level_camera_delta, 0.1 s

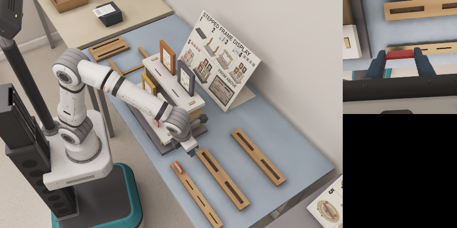R 58 1067 647, 20 97 13, 53 1 -85, 49. Base. Camera 1252, 0 80 60, 100 0 0

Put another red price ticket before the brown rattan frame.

R483478546502500500486 B500500500
